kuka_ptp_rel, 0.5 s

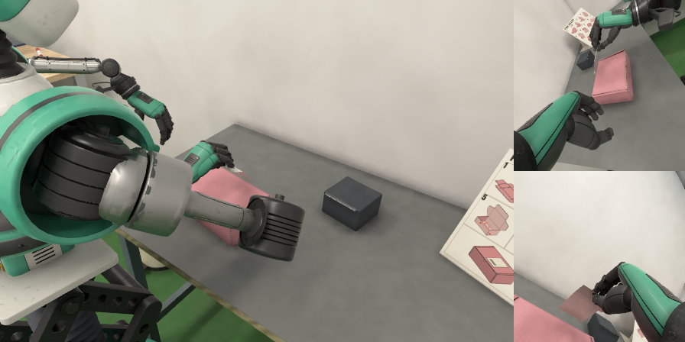R joints 58 30 -107 120 -46 -101 100, 430 -14 974, 84 -2 -55, 55 0 84, 0, tips 15 42 124, 21 52 126, 4 53 126, -12 47 121, -27 49 110. L joints 32 80 -41 117 99 -52 -37, 402 250 950, -1 -1 -100, -47 88 -1, 31, tips 25 -28 125, 22 -76 126, 4 -72 126, -13 -70 122, -28 -71 109. Torso joints 316. Base. Camera -119 -643 1510, 61 56 -56, 68 -73 0

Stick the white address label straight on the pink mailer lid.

R: SET_thumb({thumb_x 0.1, thumb_y -0.9, thumb_z -0.2})
R: SET_index({index_x -0.1, index_y -1.1, index_z -1.6})
L: GRIP(28.3)
L: SET_thumb({thumb_x 17.5, thumb_y -62.8, thumb_z -46.4})
L: SET_index({index_x 3.6, index_y -49.4, index_z -25.1})
L: SET_middle({middle_x 0.8, middle_y -70.8, middle_z -26.2})
L: SET_ring({ring_x -4.9, ring_y -68.3, ring_z -24.9})
L: SET_little({little_x -11.2, little_y -45.1, little_z -19.4})
